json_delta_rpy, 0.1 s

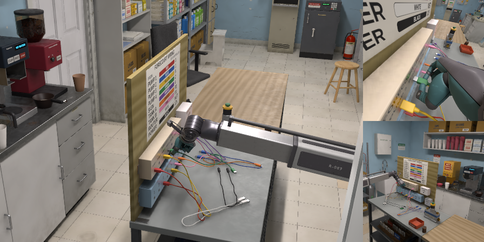R 873 -80 182, 47 7 -88, -3 -99 -10, 0, tips 18 35 105, 19 59 104, 7 32 69, -7 29 63, -17 31 56. Base. Camera 427 1467 1028, 24 -89 -40, -96 -27 2

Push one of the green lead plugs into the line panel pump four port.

{"arm": {"position": {"x": 1.2, "y": -0.9, "z": 0.4}, "rotation": {"roll": -2.7, "pitch": -0.2, "yaw": 0.0}}}
